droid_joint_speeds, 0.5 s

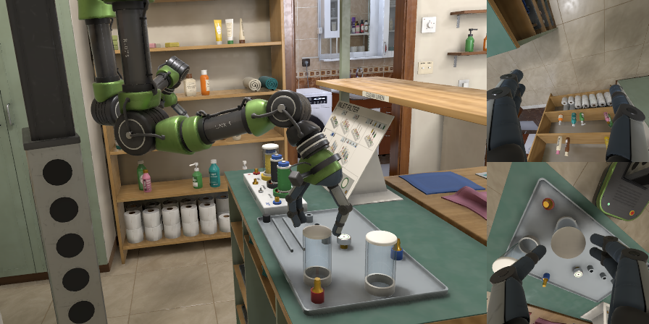R joints 48 -8 113 -12 -69 -160, 323 -519 994, -1 4 -100, -39 92 4, 67, tips 0 -42 145, 12 42 147, -12 41 147. L joints 32 -5 119 -41 -113 -83, 344 461 1051, 17 10 -98, -78 62 -7, 126, tips 0 75 145, 12 -74 147, -12 -74 147. Torso joints 806. Base. Camera -161 -1171 1345, 43 86 -26, 89 -46 -5

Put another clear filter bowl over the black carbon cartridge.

[0.00, 0.00, -0.07, -0.01, 0.07, 0.01, 0.47, 0.000, 0.000, 0.000, 0.000, 0.000, 0.000, 0.000, 0.000, 0.000, 0.00, 0.00, 0.00, 0.00, 0.00, 0.00, 0.00, 0.000, 0.000, 0.000, 0.000, 0.000, 0.000, 0.000, 0.000, 0.000, 0.000, 0.000, 0.000, 0.000]
